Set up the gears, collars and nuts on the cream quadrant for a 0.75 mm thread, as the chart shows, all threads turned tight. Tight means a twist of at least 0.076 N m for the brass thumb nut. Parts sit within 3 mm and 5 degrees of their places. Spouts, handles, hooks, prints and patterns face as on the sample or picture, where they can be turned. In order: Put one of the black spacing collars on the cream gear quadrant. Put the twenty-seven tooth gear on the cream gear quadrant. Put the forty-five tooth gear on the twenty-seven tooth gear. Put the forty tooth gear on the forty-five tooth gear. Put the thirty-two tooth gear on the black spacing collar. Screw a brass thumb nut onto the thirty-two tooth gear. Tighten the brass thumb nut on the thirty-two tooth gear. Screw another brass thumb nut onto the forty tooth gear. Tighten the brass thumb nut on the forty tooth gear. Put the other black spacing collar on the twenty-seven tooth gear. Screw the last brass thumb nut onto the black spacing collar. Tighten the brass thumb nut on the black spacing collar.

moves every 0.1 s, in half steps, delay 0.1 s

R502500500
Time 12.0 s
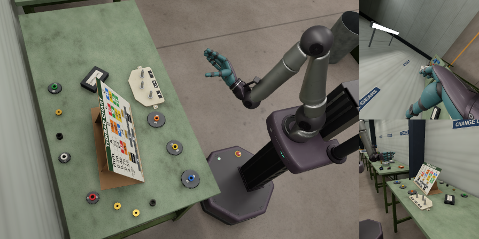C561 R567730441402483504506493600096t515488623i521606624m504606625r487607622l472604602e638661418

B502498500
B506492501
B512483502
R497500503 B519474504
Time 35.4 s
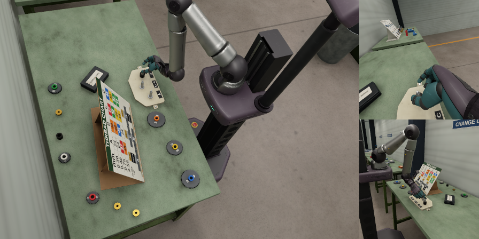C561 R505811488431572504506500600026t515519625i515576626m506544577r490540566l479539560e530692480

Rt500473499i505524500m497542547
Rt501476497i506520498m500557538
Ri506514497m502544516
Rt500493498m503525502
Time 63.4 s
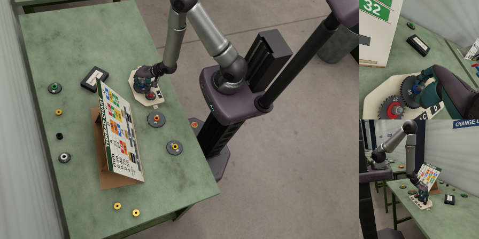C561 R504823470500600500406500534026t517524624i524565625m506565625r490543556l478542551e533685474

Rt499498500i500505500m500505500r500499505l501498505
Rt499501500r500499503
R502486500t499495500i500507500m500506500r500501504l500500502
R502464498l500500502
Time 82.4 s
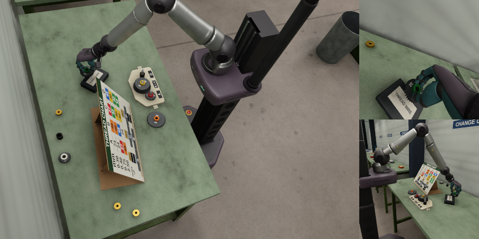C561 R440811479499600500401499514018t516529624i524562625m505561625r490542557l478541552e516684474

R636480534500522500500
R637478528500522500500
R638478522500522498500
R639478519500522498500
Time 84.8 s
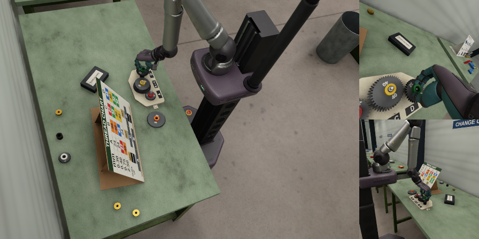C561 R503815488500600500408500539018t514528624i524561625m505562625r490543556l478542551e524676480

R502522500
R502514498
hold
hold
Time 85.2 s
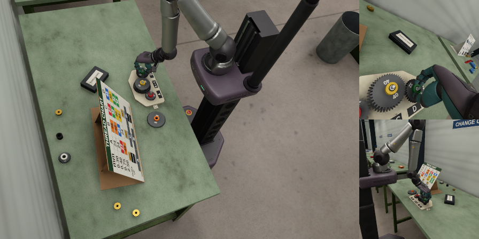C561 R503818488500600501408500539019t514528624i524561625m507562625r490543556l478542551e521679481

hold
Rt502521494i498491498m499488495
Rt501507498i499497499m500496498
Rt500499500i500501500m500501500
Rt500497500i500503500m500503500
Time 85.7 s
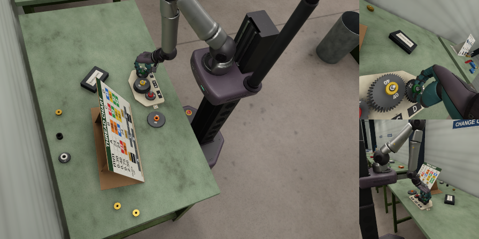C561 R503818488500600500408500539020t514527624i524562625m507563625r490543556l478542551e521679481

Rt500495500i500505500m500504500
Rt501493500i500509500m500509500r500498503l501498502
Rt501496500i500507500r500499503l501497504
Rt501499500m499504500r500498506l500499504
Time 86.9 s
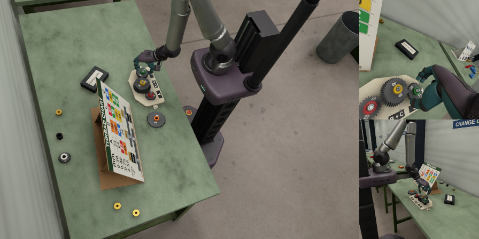C561 R506805475500600501405500530051t515514625i523579625m506580626r490541565l479539558e534666469

R534502356500466500500r500499501l500500501
R534504356498466500500
R536504356498466500500e508506420
R535504358498466500500e514508421
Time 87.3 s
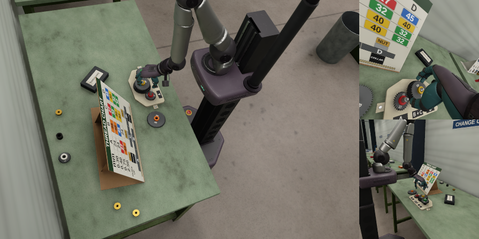C561 R511805452500600500401500512051t515514625i523580626m506580626r490540566l479539560e535667455

R536502356500466500500e518506422
R534502356500464500500e522506423
R534502356500464500500e525508427
R534504356498466500500
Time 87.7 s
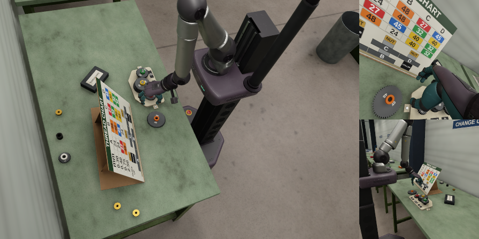C561 R517806428500600501400500492051t515514625i523580626m506580626r490540566l479539560e538668442

R536504356498466500500
R535504358498466500500
R533502358500466500500
R529502357500464500500
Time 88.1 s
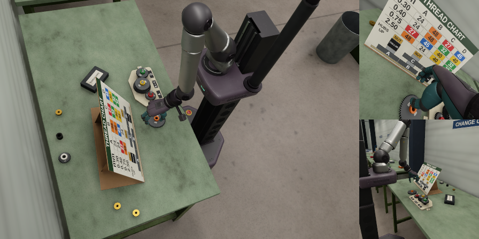C561 R522807404500600500404500473051t515514625i523580626m506580626r490540566l479539560e542670431

R525502356500464500500
R520502355498462500500
R512502354498462500500
R503502354498462500500
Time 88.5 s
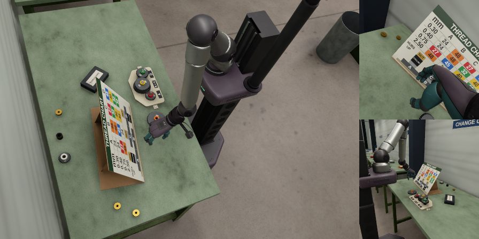C561 R526808380500600501411500454051t515514625i523580626m506580626r490540566l479539560e546673422

R496502353498464500500e504534454
R487502356498466500500
R479502356498468500500
R468500358498466500500
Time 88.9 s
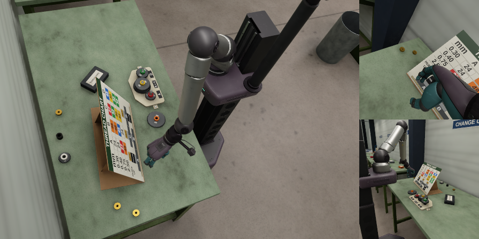C561 R525808356500600501422501437051t515514625i523580626m506580626r490540566l479539560e547679414

R459500363498466500500
R452500370498468502500e492558454
R449500375498468502500e447572476
R447502375498468502500e405594497
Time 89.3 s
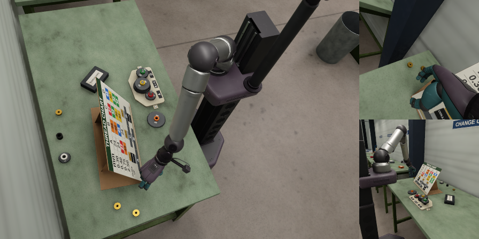C561 R518809333500600501435501424051t515514625i523580626m506580626r490540566l479539560e546688407

R443506376498468500500e385618508
R448520393498472500500
R458538417498480500500
R474554453500488500500
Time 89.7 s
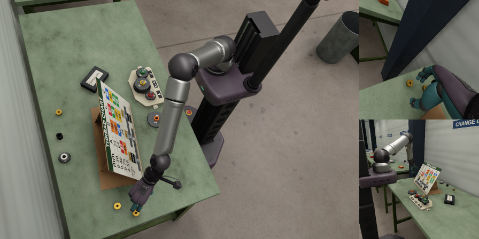C561 R510811313500600500450500414051t515514625i523580626m506580626r490540566l479539560e530706407

R485562479
R495548495
R500526502
hold
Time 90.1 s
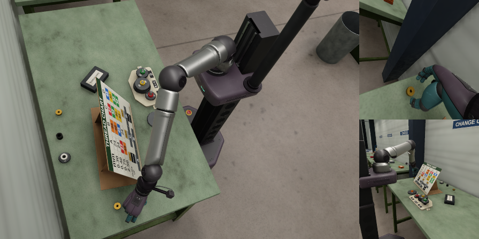C561 R507820308500600501453501412051t515514625i523580626m506580626r490540566l479539560e528716405

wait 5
R501498504
hold
hold
R501516504t500505500i500495500m500494500
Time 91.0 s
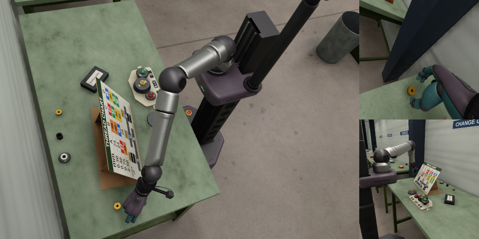C561 R507821309500600500453500412051t515514625i523580626m506580626r490540566l479539560e528716405

R501532504498500500500
R503546505t500505500i500495500m500494500
R502542502t500504500i500494500m500494500
R502530502t500504500i500495500m500494500
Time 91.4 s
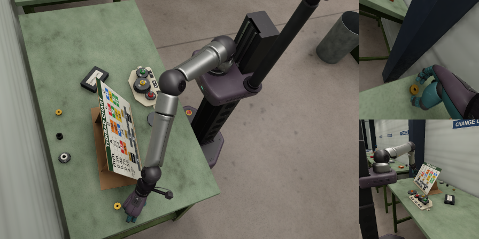C561 R507827309500600500453500412039t515519625i523573626m506572626r490540566l479539560e529720404

R500516502t500504500i500494500m500494500
R502508502t500505500i500494500m500494500
Rt500505500i500494500m500494500
Rt500505500i500494500m500494500
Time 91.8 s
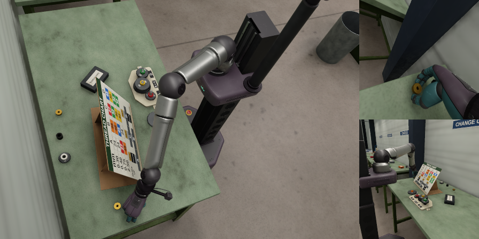C561 R507830309500600500453500412026t515525625i523566626m506565626r490540566l479539560e529722403

Rt499500500i500494500
Rt500505499i500498499m500497499
Rt501514496i499496498m500495497r500500498l500500498
Rt502522494i499493497m500492496r500500497
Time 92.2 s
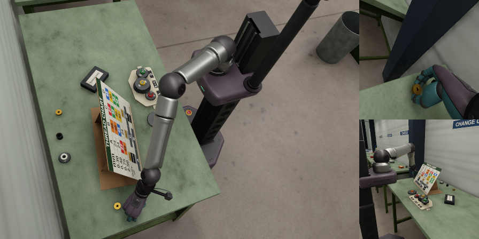C561 R507830309500600500453500412023t515525625i524563625m506562626r490540566l479539559e529722403

Rt502522494i499491497m500491496r500500497l501500497
R501484504i499490497m500490496r500500497
R501458504r500500497l501501498e501472504
R506426513r500500497l501500498
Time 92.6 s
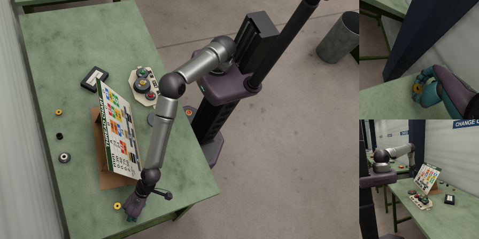C561 R507828309500600500453500412021t515527624i525563625m506563626r490540562l479540556e529720403

R513404531500502500500i498490497r500500497l500500498
R526406559500508500500
R540430592500516500500r500501497l500500498
R551458613500520500500
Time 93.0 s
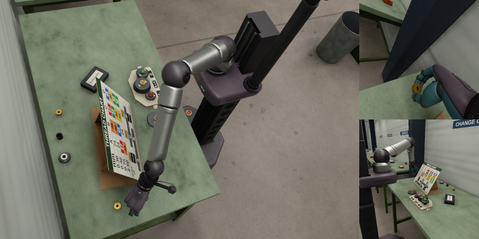C561 R511814316500600499450499413021t515527624i524563625m506563626r491540559l479540554e533703407

R552480621502522500500e601394493
R550490621502522500500t502520494r499501499l500501499e556422516
R547494626502522498500
R548494632500524498500
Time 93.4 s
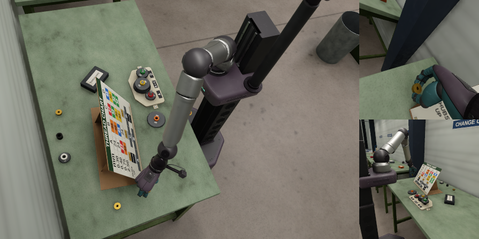C561 R519811335500600500440500420021t515527624i524563625m506563626r490541557l479540552e544687409

R543494638500524500500r500501499l500501499
R540494641500522500500
R529494643500522500500
R519492644500522500500
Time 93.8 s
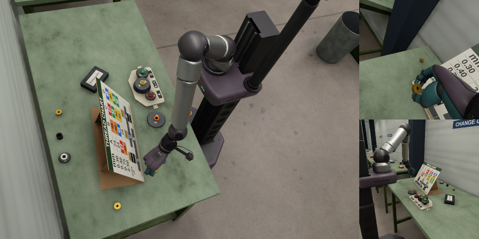C561 R525810358500600500430500429021t515527624i524563625m506563626r490542556l478541551e539680419

R509492646500524500500e474472565
R502494647500526500500e474476565
R494494647500526500500e474478566
R488494646500526498500e476480567
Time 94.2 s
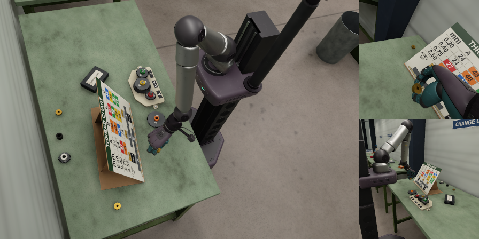C561 R525809381499600499420499440021t515527624i524563625m506563626r490542556l478541551e535676430

R482492645500526498500e477480571
R477492644500526498500e478484577
R473492643500524500500e477486581
R471494643502524500500e479488586
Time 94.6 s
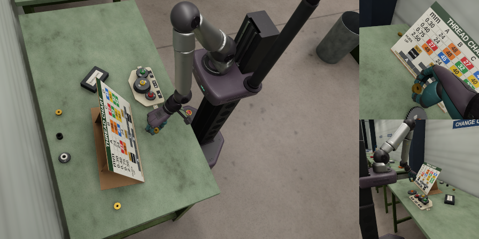C561 R522808404500600499412500452021t515527624i524563625m506563626r490542556l478541551e531673443

R471494643502524500500t503520494r500501500e482488588
R471494643500524500500e488490593
R471494643500524500500e494488601
R473494643500522500500
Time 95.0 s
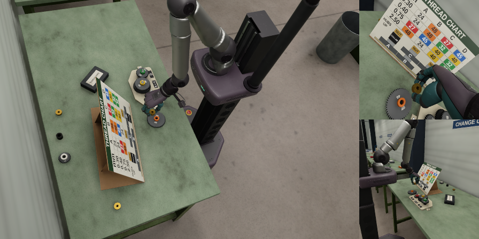C561 R517808427500600499407500464021t516527624i524563625m506562626r490543556l478541551e528671458

R471494643500524500500
R471492643500524500500
R471492643500524500500
R473494643502524500500
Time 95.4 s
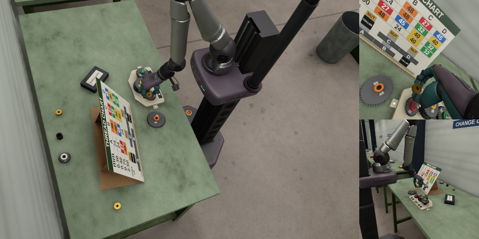C561 R511807451500600499403500477021t516527624i524563625m506562626r490543556l478541551e531669476

R471494643502524500500
R471494641502524500500
R471494639500524500500
R475498632500524500500
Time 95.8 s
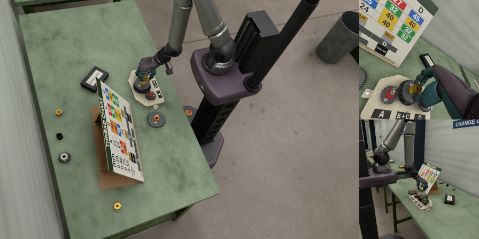C561 R506806474500600500401500490021t516527624i524563625m506562626r490543556l478541551e537667490

R479512606500518500500
R485524573
R493524537502504500500
hold
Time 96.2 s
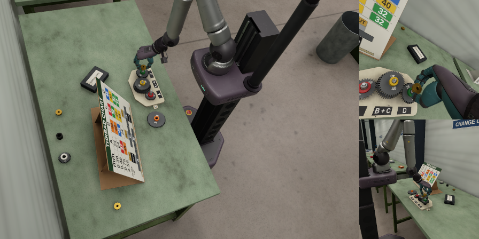C561 R503809488500600500400500498021t516527624i524563625m506562626r490543556l478541551e539670499

hold
hold
hold
hold
hold
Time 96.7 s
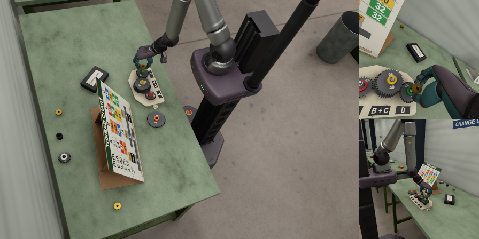C561 R503809488500600500400500498021t516527624i524563625m506562626r490543556l478541551e538671499

R500498498
hold
hold
R502500498
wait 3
R502504500
R504510501
R504512501
